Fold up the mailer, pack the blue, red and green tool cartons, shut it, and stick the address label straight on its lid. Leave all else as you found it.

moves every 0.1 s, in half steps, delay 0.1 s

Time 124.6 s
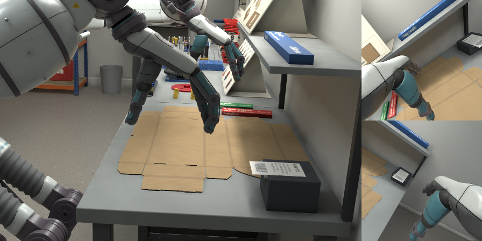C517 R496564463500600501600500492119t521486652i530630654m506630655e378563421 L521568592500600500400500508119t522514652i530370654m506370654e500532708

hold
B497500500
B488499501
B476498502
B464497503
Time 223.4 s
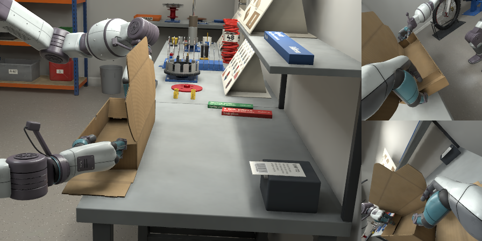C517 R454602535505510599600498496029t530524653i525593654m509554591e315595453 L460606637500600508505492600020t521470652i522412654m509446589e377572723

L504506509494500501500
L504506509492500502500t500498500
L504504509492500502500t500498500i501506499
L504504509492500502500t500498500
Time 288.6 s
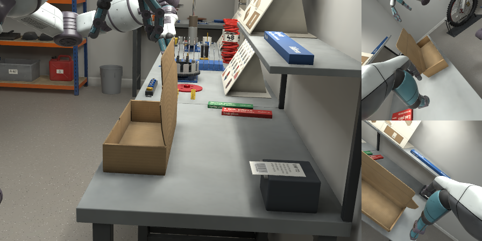C517 R469532525500600499600500508112t521491653i530620656m506626654e390539438 L489576673515599498494503600036t521481653i522403655m508446593e384557738

R601486510500504496500t500503500i500502498m500495500 L590556538503508473500
R611492512499504494500t500504500i500500498m500494500 L597564541503508473500
R613494513499504497500t500506499i500498498m500495500 L604568542503508473500t500501500
R610496513499504497500t500508499i500497498m500494500 L604568542503508473500t500502500i500499500
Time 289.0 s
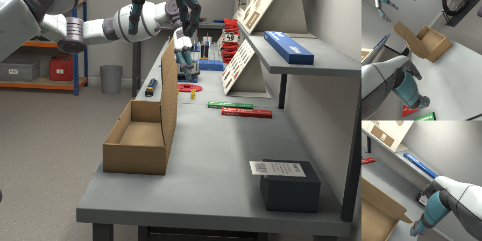C517 R490529527501600499600499505102t522497654i529617656m506620654e404539448 L509588681532595497501503600038t521482653i522401655m508446593e390562731

R611494512499504497500t500503500i500496499m500495500e554484549 L602568541503508473500
R611494512499504497500t500504500m500494500e553480550 L595564537503508473500t500501500
R610494510t500505500i500496500m500495500e550480551 L582556531503506476500
R604496512501502498500t500504500i500496500m500495500 L568548527503504481500
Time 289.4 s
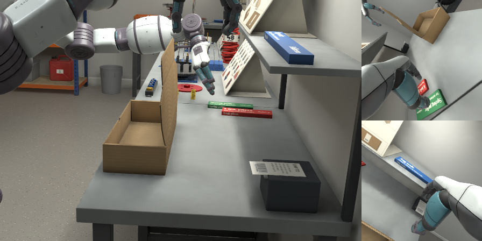C517 R514527530500600499600500503090t522503653i530613655m506613654e416536460 L530601689547588494508502600040t522484653i522401655m508446593e400566721

R596496509501504498500t500504500i500496500m500495500 L557540522502504482500
R589496509t500504500i500496500m500495500 L546534517502504485500
R585498509t500504500i500496500m500495500 L527522510
R582498509499504497500t500504500i500496500m500495500
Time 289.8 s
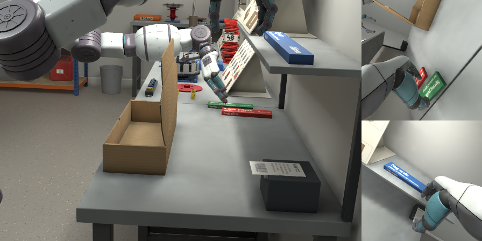C517 R533527532499600500600501501078t522508653i529608655m506607654e426531471 L541609693556582493511501599040t522484653i522401655m508446593e407567714

R582498509t500504500i500496500m500496500
R582498509501504498500t500504500i500496500
R582504509501504498500i500498500e532468554
R576508508499504497500t499500500
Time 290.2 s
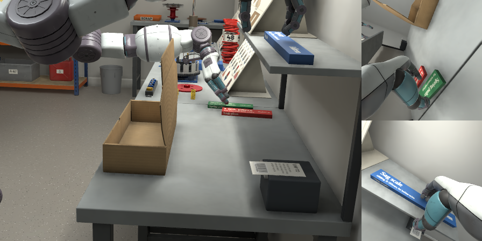C517 R550526534499600500600501498069t522513653i529603655m506602654e434526483 L542609693557582494511500599040t522484653i522401655m508446593e408567713

R547508504t500501500i500499500m500499500
R518502502499502497500t500505500i500497500m500498500
Rt500501500i500499500m500499500
hold
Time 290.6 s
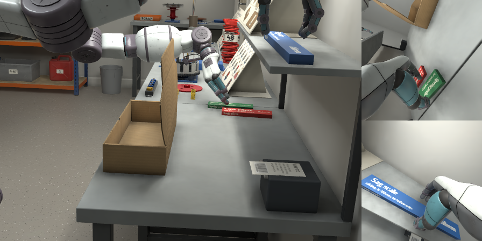C517 R559527535499600500600501496065t522516653i529601655m506601654e438521491 L542609693557582494511500599040t522484653i522401655m508446593e408567713

Rm500501500
hold
R503502499
R503502499
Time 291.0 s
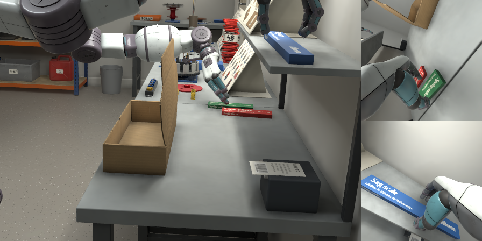C517 R559527535500600500600500496067t521515653i529601655m506602654e438521490 L542609693557582494511500599040t522484653i522401655m508446593e408567713

hold
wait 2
R502504501
R502508501
R502512501
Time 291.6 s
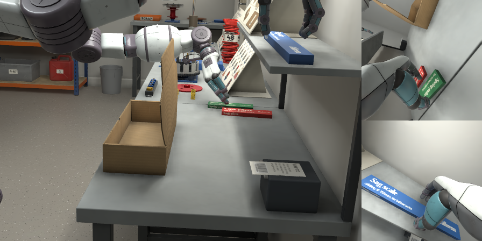C517 R559527535500600500600500496067t521515653i529601655m506602654e438521491 L542609693557582494511500599040t522484653i522401655m508446593e408567713

R500512500
R500512500
R500512500
R502512501
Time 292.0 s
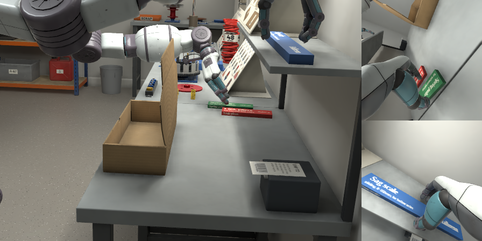C517 R559530535500600500600500496067t521515653i529601655m506602654e438523491 L542609693557582494511500599040t522484653i522401655m508446593e408567713

R502512501
R502512501
R500512500
R500512500
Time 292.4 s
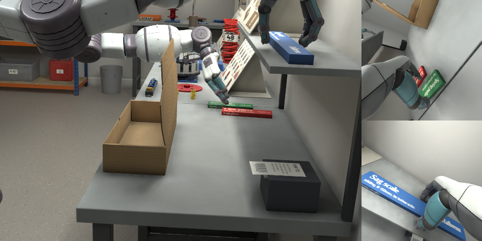C517 R559533535500600500600500496067t521515653i529601655m506602654e438524491 L542609693557582494511500599040t522484653i522401655m508446593e408567713

R500512500
R501512503
R501512503
R502512501
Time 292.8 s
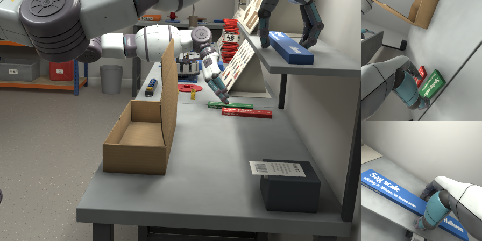C517 R559535535500600500600500496067t521515653i529601655m506602654e438526490 L542609693557582494511500599040t522484653i522401655m508446593e408567713

R500500500i501501500
hold
hold
hold
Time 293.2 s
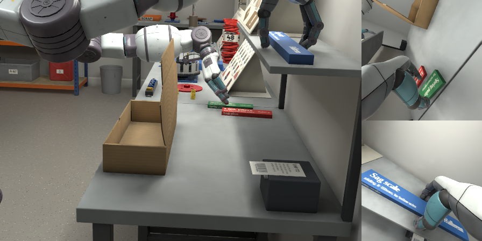C517 R559535535500600500600500496067t521514653i530602655m506602654e438526491 L542609693557582494511500599040t522484653i522401655m508446593e408567713

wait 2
R500498500
R500496500t500502500i500498500m500498500
Rt500505500i500495500m500495500
Rt500509500i500492500m500492500
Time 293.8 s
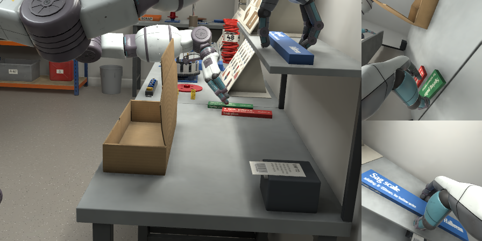C517 R559534535500600500600500496065t521515653i530601655m506601654e438526491 L542609693557582494511500599040t522484653i522401655m508446593e408567713

Rt500510500i500490500m500490500
Rt500510500i500489500m500489500
Rt500510500i500489500m500489500
Rt500501499i500498499m500500499
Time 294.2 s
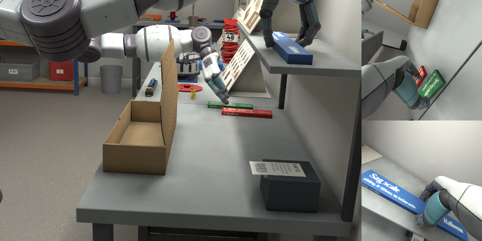C517 R559534535500600500600500496045t521525654i530590655m506590655e438525491 L542609693557582494511500599040t522484653i522401655m508446593e408567713

Rt501510498i500495499m500499499
Rt501519496i499491497m500496498
Rt501521495i499488497m500494498
Rt502521495i500485497m500491498
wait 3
R500496500
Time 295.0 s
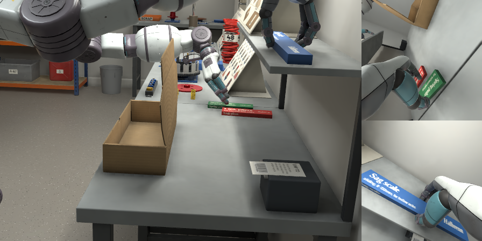C517 R559534535500600500600500496042t522526653i530589655m506589654e438525491 L542609693557582494511500599040t522484653i522401655m508446593e408567713

R500480500
R500464500
R499468502
R497484501
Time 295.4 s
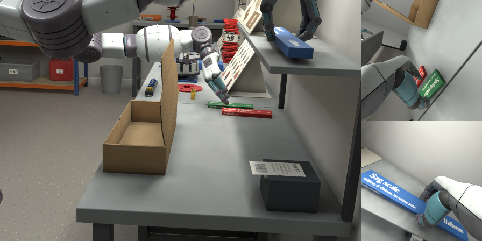C517 R560530535500600500600500496042t522526653i530589655m506589655e438524491 L542609693557582494511500599040t522484653i522401655m508446593e408567713

hold
hold
hold
R500498500
R485494498
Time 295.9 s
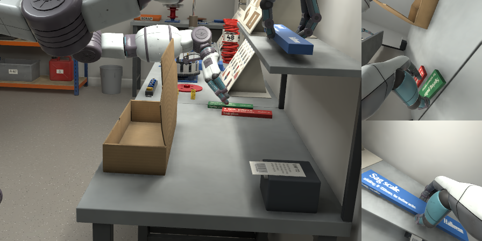C517 R559529535500600500600500496042t522526653i530589655m506589655e438523491 L542609693557582494511500599040t522484653i522401655m508446593e408567713

R459488490
R436484488
R424482492501500498500
R415484503e469522447
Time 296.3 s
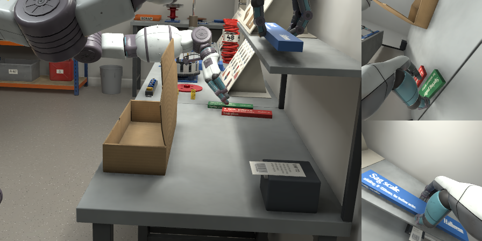C517 R552528534500600500600500496042t522526653i530589655m506589655e435526486 L542609693557582494511500599040t522484653i522401655m508446593e408567713

R406484514e468520449
R394486525499498502500e470520455
R383488535e469522459
R376490542499500502500
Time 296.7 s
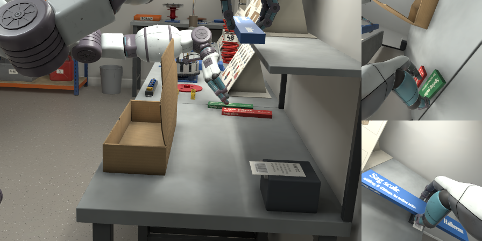C517 R530525537502600500600498497042t522526653i530589655m506589655e427532472 L542609693557582494511500599040t522484653i522401655m508446593e408567713

R375494548
R380502554e482512479
R385508557e480474464
R394514555e477444450
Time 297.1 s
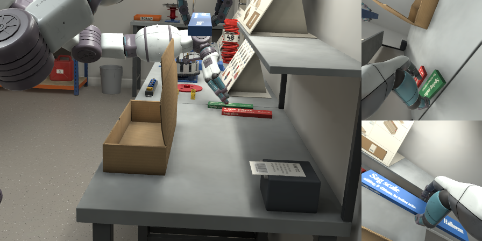C517 R507524545503600499600497497042t522526653i530589655m506589655e423535468 L542609693557582494511500599040t522484653i522401655m508446593e408567713

R401522551501500503500e481448459
R412532548e487464473
R423540546e492478486
R434548544e496500495
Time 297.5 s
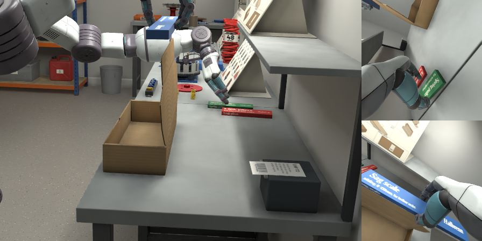C517 R486529556503600499600497497042t522526653i530589655m506589655e419526460 L542609693557582494511500599040t522484653i522401655m508446593e408567713

R441556541e500520504
R446564539e501534510
R453570536e501538513
R460574536e500540514
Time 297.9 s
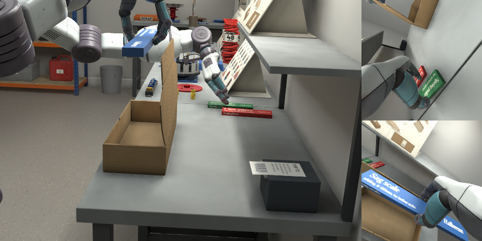C517 R472542565503600500600497497042t522526653i530589655m506589655e419531461 L542609693557582494511500599040t522484653i522401655m508446593e408567713

R469580535501500503500e499546516
R476580534t500521496i499486497e500544519
R483584534501500503500e500546519
R491586532e497546519
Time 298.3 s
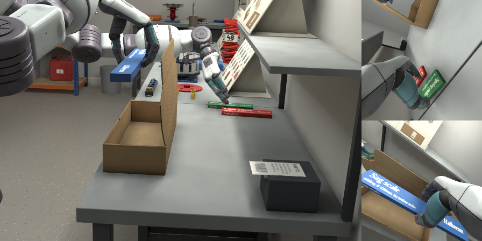C517 R466557571502600500600498497042t522526653i530589655m506589655e418538463 L542609693557582494511500599040t522484653i522401655m508446593e408567713

R500588531e496546521
R509584530e497542519
R518582528e497540519
R525576523500502500500e497536519
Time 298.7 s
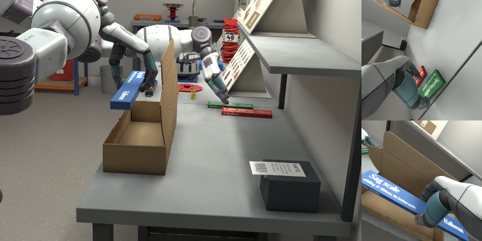C517 R466575578500600500600500497042t521526653i530588655m505589655e418548468 L542609693557582494511500599040t522484653i522401655m508446593e408567713

R530570519e497532519
R531564515502500501500e496528514
R527560510e493524507
R517560504
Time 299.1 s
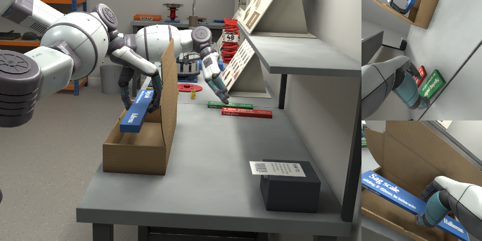C517 R472591583499600500600501496042t521526653i530588655m505589655e418555472 L542609693557582494511500599040t522484653i522401655m508446593e408567713

R507562500e478542505
R501564498
R500566500
R500552500
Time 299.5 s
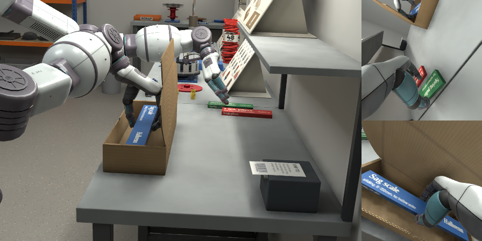C517 R474606583499600500600501496043t521526653i530588655m505589655e413564473 L542609693557582494511500599040t522484653i522401655m508446593e408567713

R500526500
hold
hold
hold
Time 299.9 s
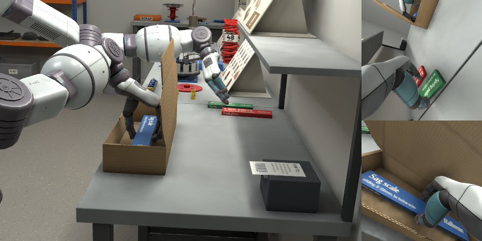C517 R474611583500600500600500496043t521526653i530588655m505589655e412566473 L542609693557582494511500599040t522484653i522401655m508446593e408567713

Rt502522496
hold
R498496499
hold
hold
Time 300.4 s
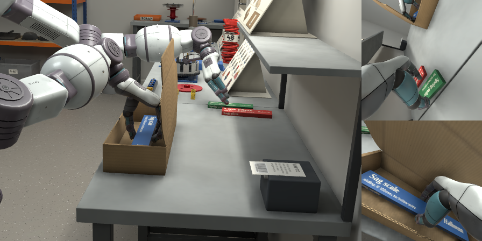C517 R474611583500600500600500496042t521526653i530588655m505589655e412566473 L542609693557582494511500599040t522484653i522401655m508446593e408567713

hold
R499506502498500499500
R500512504
R500516504
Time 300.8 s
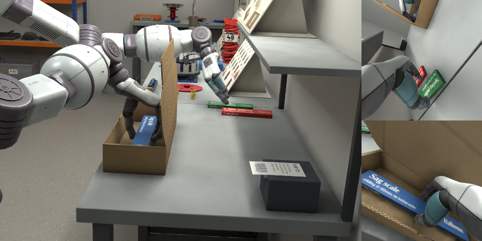C517 R474612583500600500600500496042t521526653i530588655m505589655e412566473 L542609693557582494511500599040t522484653i522401655m508446593e408567713

R500516504500502500500t502516497i500490498m501494498
Rt501506499i500497499m500498499
Rt500499500i500501500m499500500
Rm499500500
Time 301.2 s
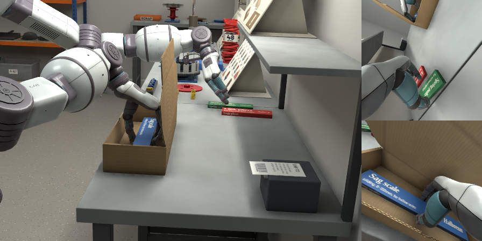C517 R474613584500600500600500495044t521525653i530589655m506590655e411567474 L542609693557582494511500599040t522484653i522401655m508446593e408567713

Rt500499500m500501500
Rt500499500i500501500
Rt501497500i500503500m501503500
Rt501494500i500507500m501507500
R500502500t501493500i500508500
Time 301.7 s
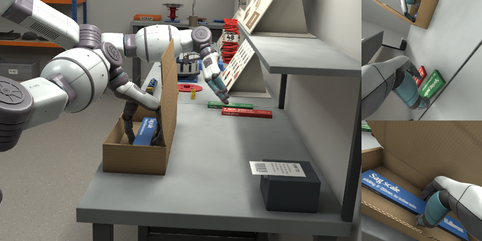C517 R474614584500600500600500495048t521523653i530591655m505592655e411568474 L542609693557582494511500599040t522484653i522401655m508446593e408567713

Rt500496500i500507500m500503500e504494498
Rt500499500i500505500
Rt500501500m500499500
Rt500502500i500501500
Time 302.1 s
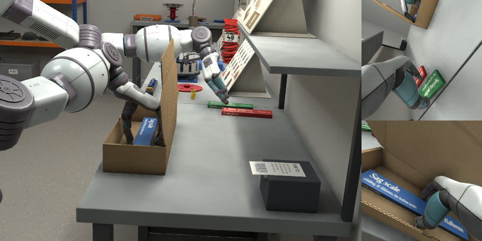C517 R474614584500600500600500495060t521517653i530599655m506598655e412567474 L542609693557582494511500599040t522484653i522401655m508446593e408567713

Ri500501500
Rt500506500i500497500m500498500
Rt501509499i500494500m500497499
Rt501511498i500493499m500496499
R500492500t500504499m500499499
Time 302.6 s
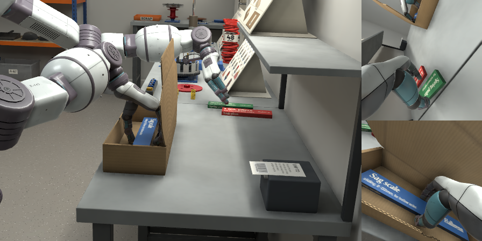C517 R474614584500600500600500495049t522526653i530595654m506594654e412567474 L542609693557582494511500599040t522484653i522401655m508446593e408567713

R500448500t499494500i500501500m500502500
R497396501t499490501i500503501m500503501e527458498
R489398502t500493501i500503501
R490446501
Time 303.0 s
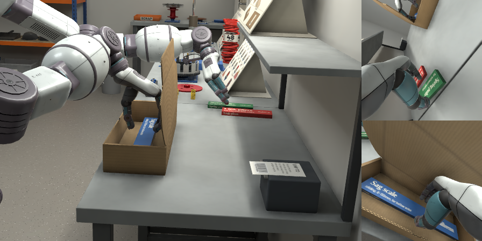C517 R473600584501600500600499495057t521520653i530596655m506596654e414563473 L542609693557582494511500599040t522484653i522401655m508446593e408567713

R494490501499498502500t500501500
Rt500501500
hold
R500498500
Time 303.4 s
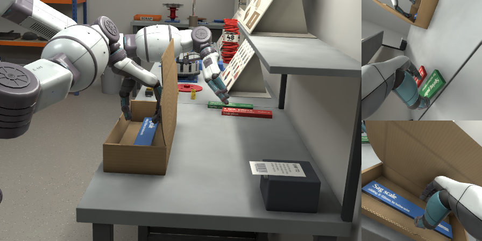C517 R472597584500600499600500496058t521519653i530597655m506597655e416560473 L542609693557582494511500599040t522484653i522401655m508446593e408567713

R494490501
R480460502
R469436490502496501500
R463434457500484500500e478460441
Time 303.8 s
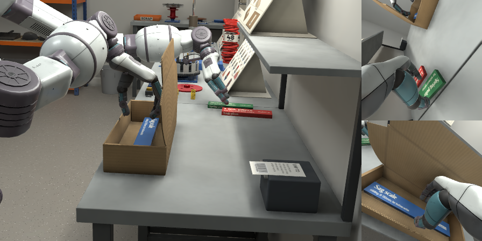C517 R470592584500600500600500496058t521519653i530597655m506597655e416560474 L542609693557582494511500599040t522484653i522401655m508446593e408567713

R468448420500470500500e446448399
R479460392500458500500e414440371
R489470377501454503500e392434365
R492472371501452503500e377426369
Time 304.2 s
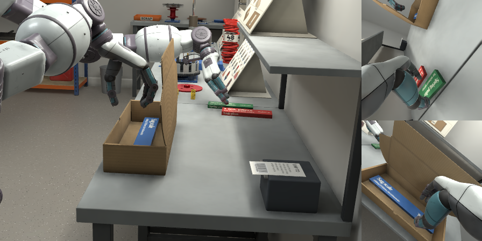C517 R464582567501600499598499519058t521519653i530597655m506597655e407550456 L542609693557582494511500599040t522484653i522401655m508446593e408567713

R493470370502450501500i500499500m500499500
R491470369502450501500
R492470367503450502500
R493470365503450502500
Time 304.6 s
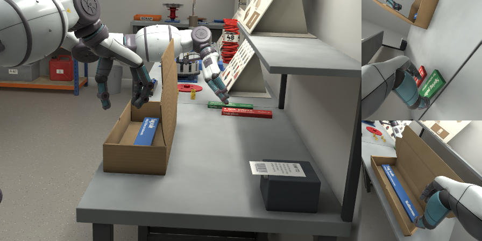C517 R463576540500600499585500552057t521519653i530596655m506596655e381535432 L542609693557582494511500599040t522484653i522401655m508446593e408567713

R495470366502450501500
R495470366502450501500
R494470368502450501500t500501500
R494470368502450501500
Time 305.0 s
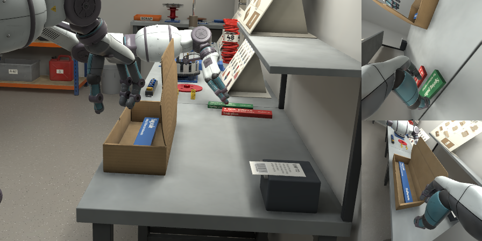C517 R461570513501600500561500579057t521519653i530596655m506596655e360524421 L542609693557582494511500599040t522484653i522401655m508446593e408567713

R492472367501450503500e470474491
R492472367501450503500e484480495
R494472380499456502500
R497484427499472502500
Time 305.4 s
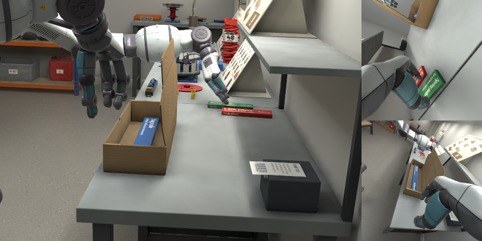C517 R460564486501600501530499595056t522520653i530596655m506596655e352518419 L542609693557582494511500599040t522484653i522401655m508446593e408567713

R500496474
hold
hold
Li500499500
